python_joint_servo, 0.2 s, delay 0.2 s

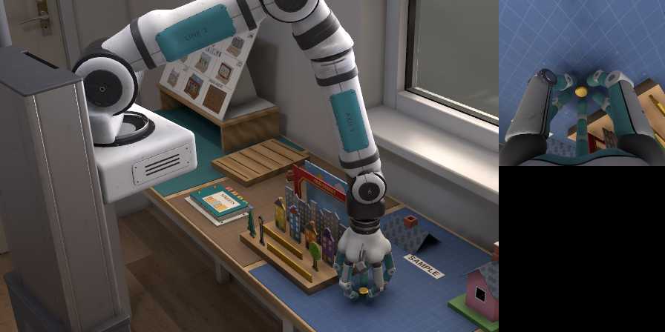R joints 38 61 105 0 15 -113, 427 -287 17, 0 0 -100, 27 96 0, 38, tips 0 -27 146, 26 -8 146, 16 22 146, -16 22 146, -26 -8 146. Torso joints 847. Base. Camera -497 -1113 929, 55 71 -45, 77 -63 -5
arm.servo_j([0.665, 1.058, 1.831, 0.006, 0.254, -1.966])
arm.gripper.move(0.038)
arm.move_thumb(0.000, -0.027, 0.146)
arm.move_index(0.026, -0.008, 0.146)
arm.move_middle(0.016, 0.022, 0.146)
arm.move_ring(-0.016, 0.022, 0.146)
arm.move_little(-0.026, -0.008, 0.146)
torso.move(0.847)
base.move(0.000, 0.000, 0.000)

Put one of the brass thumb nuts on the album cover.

arm.servo_j([0.666, 1.067, 1.827, 0.006, 0.249, -1.967])
arm.gripper.move(0.025)
arm.move_thumb(0.000, -0.019, 0.146)
arm.move_index(0.018, -0.006, 0.146)
arm.move_middle(0.011, 0.015, 0.146)
arm.move_ring(-0.012, 0.016, 0.146)
arm.move_little(-0.018, -0.006, 0.146)
